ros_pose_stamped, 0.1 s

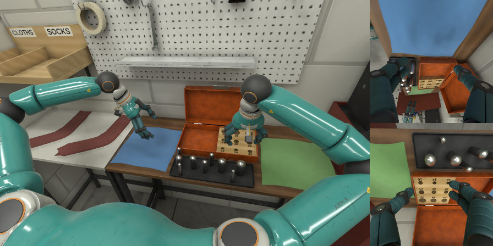R 469 -262 141, 26 0 -97, -1 100 0, 70, tips 0 -44 146, 12 43 147, -12 43 147. L 531 92 132, 18 -42 -89, 98 8 16, 90, tips 0 54 146, 12 -53 147, -12 -53 147. Base. Camera -34 -179 596, 77 18 -61, 17 -98 -7
right_pose: {position: {x: 0.4686, y: -0.2618, z: 0.1405}, orientation: {x: -0.006, y: 0.992, z: 0.001, w: 0.130}}
right_gripper: {position: 0.0696}
right_thumb: {thumb_x: 0.0000, thumb_y: -0.0439, thumb_z: 0.1456}
right_index: {index_x: 0.0115, index_y: 0.0426, index_z: 0.1469}
right_middle: {middle_x: -0.0115, middle_y: 0.0430, middle_z: 0.1466}
left_pose: {position: {x: 0.5308, y: 0.0916, z: 0.1321}, orientation: {x: 0.672, y: 0.703, z: -0.092, w: 0.214}}
left_gripper: {position: 0.0896}
left_thumb: {thumb_x: 0.0000, thumb_y: 0.0539, thumb_z: 0.1456}
left_index: {index_x: 0.0115, index_y: -0.0528, index_z: 0.1465}
left_middle: {middle_x: -0.0115, middle_y: -0.0529, middle_z: 0.1465}
base: {forward: 0.0000, left: 0.0000, turn_left: 0.000}

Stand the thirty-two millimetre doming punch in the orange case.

right_pose: {position: {x: 0.4551, y: -0.2625, z: 0.1310}, orientation: {x: -0.007, y: 0.991, z: 0.001, w: 0.130}}
right_gripper: {position: 0.0594}
right_thumb: {thumb_x: 0.0000, thumb_y: -0.0359, thumb_z: 0.1456}
right_index: {index_x: 0.0115, index_y: 0.0347, index_z: 0.1469}
right_middle: {middle_x: -0.0115, middle_y: 0.0350, middle_z: 0.1466}
left_pose: {position: {x: 0.5309, y: 0.0917, z: 0.1322}, orientation: {x: 0.672, y: 0.703, z: -0.092, w: 0.214}}
left_gripper: {position: 0.0899}
left_thumb: {thumb_x: 0.0000, thumb_y: 0.0541, thumb_z: 0.1455}
left_index: {index_x: 0.0115, index_y: -0.0528, index_z: 0.1463}
left_middle: {middle_x: -0.0115, middle_y: -0.0532, middle_z: 0.1465}
base: {forward: -0.0002, left: 0.0001, turn_left: 0.000}
